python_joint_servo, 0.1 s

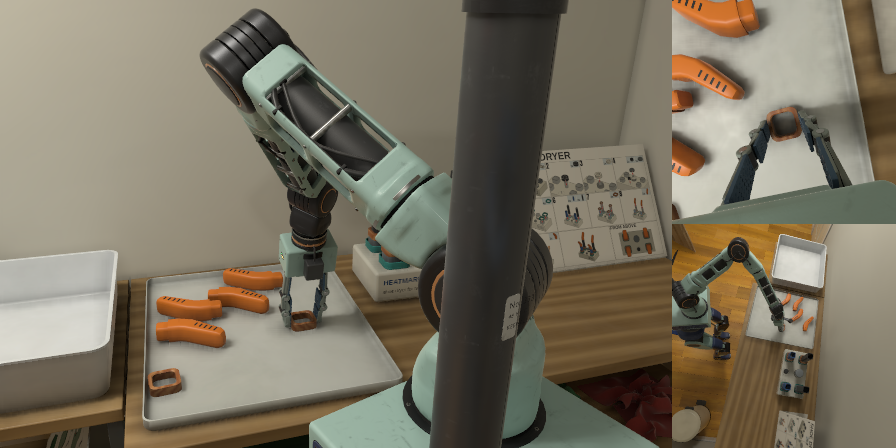R joints -24 55 -45 108 -106 -33 127, 564 -105 31, 25 -7 -97, -26 -97 0, 49. Torso joints 419. Base. Camera -317 415 608, 77 -52 -35, -56 -83 1
arm.servo_j([-0.423, 0.957, -0.790, 1.877, -1.843, -0.579, 2.221])
arm.gripper.move(0.049)
torso.move(0.419)
base.move(0.000, 0.000, 0.000)

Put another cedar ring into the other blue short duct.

arm.servo_j([-0.437, 0.935, -0.814, 1.885, -1.871, -0.595, 2.240])
arm.gripper.move(0.040)
